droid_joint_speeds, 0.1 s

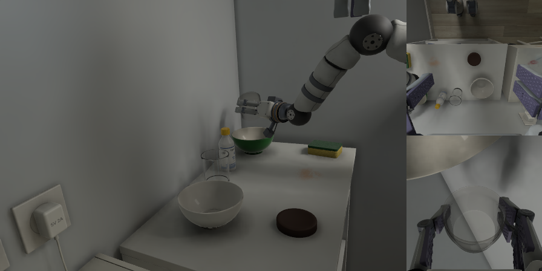R joints 137 -15 -14 86 -133 -50 -163, 673 -318 147, 85 -52 -9, 50 76 42, 77. L joints 170 20 80 73 -39 -115 59, 329 101 414, 0 0 -100, 0 100 0, 120. Torso joints 385. Camera 296 672 406, 48 -82 -31, -88 -47 -10

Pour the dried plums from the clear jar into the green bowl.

[0.39, 0.16, 0.55, 0.37, -0.01, -0.19, 1.07, 0.40, -0.01, -0.02, 0.00, -0.02, -0.01, 0.00, -0.01, 0.00, 0.001]
